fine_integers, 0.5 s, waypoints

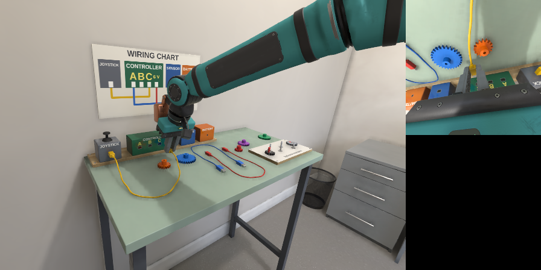R 744 255 54, 37 6 -93, -17 98 0, 14. Camera 130 471 328, 83 -46 -32, -46 -88 7
74382,25500,5390,-2402,27477,460,1402

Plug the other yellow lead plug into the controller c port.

76818,25796,5113,-2445,27470,439,0
